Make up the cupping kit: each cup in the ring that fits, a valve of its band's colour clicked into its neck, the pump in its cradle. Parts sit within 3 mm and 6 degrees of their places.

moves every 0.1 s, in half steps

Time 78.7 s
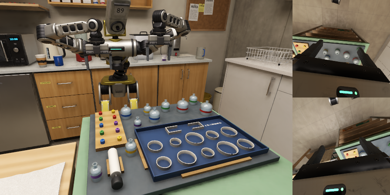C522 R435550468500600500599500516110e365506481 L515540478500600500599500516110e558497535

hold
R500496500 L500496500
R500484500e500484500 L500484500e500484500
R500468500e500468500 L500468500e500468500
R500456500e500458500 L500456500e500458500
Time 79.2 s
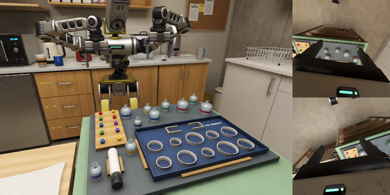C522 R435545468500600500599500516110e365502481 L515535478500600500599500516110e558494535

R500448500e501454502 L500448500e497456499
R500452500e501456502 L500452500e497458499
R501460502e500462500 L500460500e500462500
R500464500e500462500 L500464500e500462500
R500464500e500462500 L500464500e500462500
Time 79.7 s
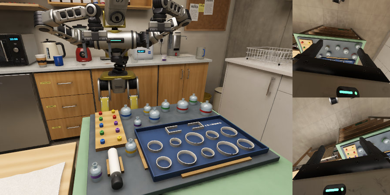C522 R435533468500600500599500516110e365491481 L515523478500600500599500516110e557483535

R500464500e500464500 L500464500e500462500
R500464500e499464498 L500464500e500464500
R500464500e500462500 L500464500e500462500
R500466500e500462500 L500466500e502462499
R500474500e499466498 L500474500e503466501
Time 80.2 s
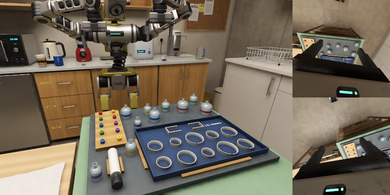C522 R435524468500600500599500516110e365481481 L515513478500600500599500516110e558472535

hold
hold
L500500500
hold
hold
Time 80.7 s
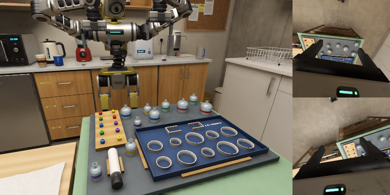C522 R435523468500600500599500516110e365479481 L515512478500600500599500516110e558470535

R500498500 B501500499
B505500492
B513500479
B522499464
R498502497 B531499451
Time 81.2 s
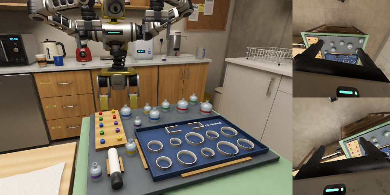C522 R430523463500600500600500510110e360479481 L510512469500600500600500510110e556470523

L497500495 B538498441
B542497433
R497500499 B544497429
B545497428
B543497431
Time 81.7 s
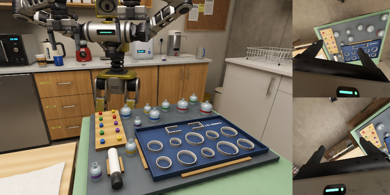C522 R401523445500600500598500482110e341479481 L480512428500600500598500482110e542470473

B539498438
R500500500 B533499447
B525499459
B517499472
L502500503 B508499487
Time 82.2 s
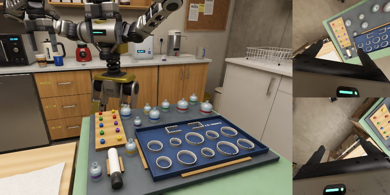C522 R383523439500600500594500466110e328479485 L458512409500600501594500466110e524470440

R504498502 L504500502
hold
hold
hold
hold
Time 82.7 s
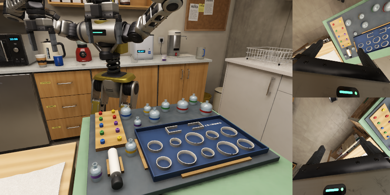C522 R383523439500600500594500466110e328479485 L459512410500600500594500466110e523470439

R500500500
hold
hold
L505522504500500500460
L511546507502494499460
L518568510508464498460
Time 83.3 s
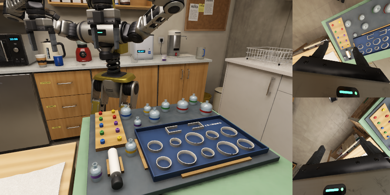C522 R383523439500600500594500466110e328479485 L460517411500600501595500468077e525472439

L519580512515432498486
L519580512519418500500e523528503
L516574511518414503500e526526508
L516570511517412506500e533532513
L516566511517412509500e539538519
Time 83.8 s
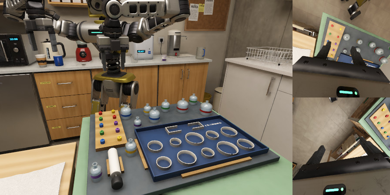C522 R383523439500600500594500466110e328479485 L465540414491598516588500548063e532480440

L515564510516412511500
L513564511514412515500
L513564511512412516500
L513564511508412518500e556568555
L514566508504412519500e555570565
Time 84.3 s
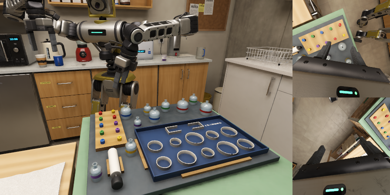C522 R383523439500600500594500466110e328479485 L469558417465593508523500597063e546495451

L518570508502410520500
L518576508500410519500
L517576509497416518500
L512562509497444514500
L509544507497474507500
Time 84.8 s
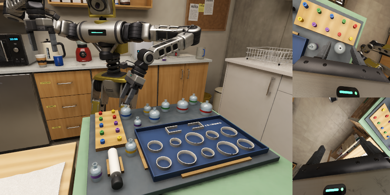C522 R383523439500600500594500466110e328479485 L472575419455587480459500591063e555507468

L507524503
hold
L500500500
hold
L499504498
L500524500
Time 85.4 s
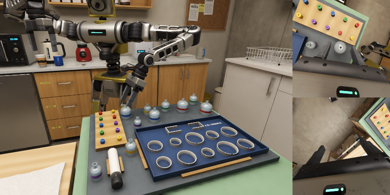C522 R383523439500600500594500466110e328479485 L473579419455587478456500590063e555507468

L500544500
L500552500
L500548500
L501534502
L500520500
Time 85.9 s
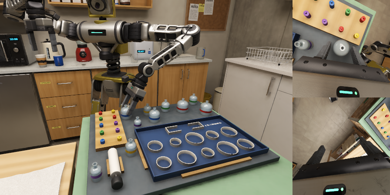C522 R383523439500600500594500466110e328479485 L473590419455587478456500590063e553506461

L500510500e497504499
Le500504504
hold
hold
L500500500500500500479
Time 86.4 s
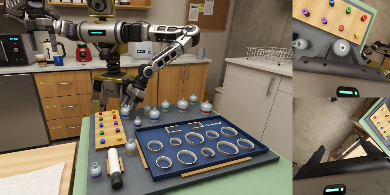C522 R383523439500600500594500466110e328479485 L473591419455587478456500590063e552507461

hold
hold
hold
L500496500
L502478499
L504456495500498500500
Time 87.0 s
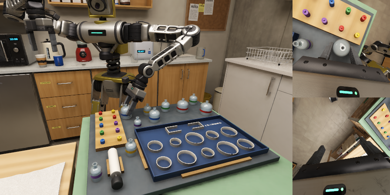C522 R383523439500600500594500466110e328479485 L473590419455587478456500590050e553507462

L517438478500490500500
L532430460500482500500
L548444439500476500500
L558466426500474500500
L564484420500472500500
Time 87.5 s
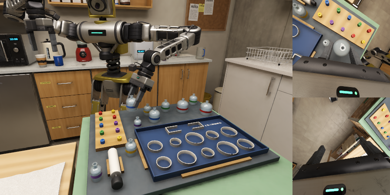C522 R383523439500600500594500466110e328479485 L483575407459587471441500581050e556507470

L566494419500470500500
L566504419500468500500
L567510416500468500500
L567514416499468498500
L566516419499466498500
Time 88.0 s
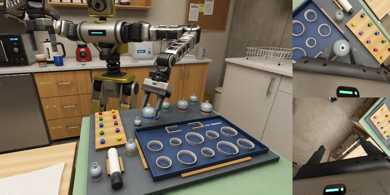C522 R383523439500600500594500466110e328479485 L501576384470587461420499561050e554506464

L566518419499466498500
L567518421500468500500
L565520422500470500500
L564520420499472498500
L564520420497474499500
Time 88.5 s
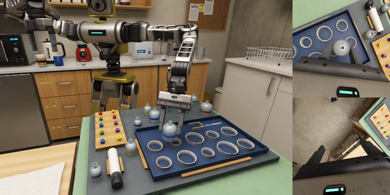C522 R383523439500600500594500466110e328479485 L519581362482587454406499535050e547506452

L562520424499478498500e456508442
L549518441499486498500e460510452
L530514461499494498500
L516510484
hold
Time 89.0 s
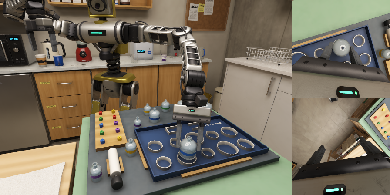C522 R383523439500600500594500466110e328479485 L530585349488587452403500524050e538509441

hold
hold
L499508498
L497516499
L497520499
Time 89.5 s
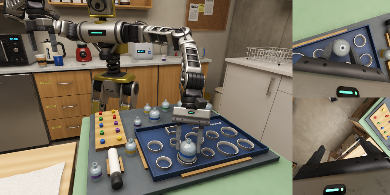C522 R383523439500600500594500466110e328479485 L529588349488587452403500524050e538509441

L500518500
L500516500
L500510500
L498504501
hold
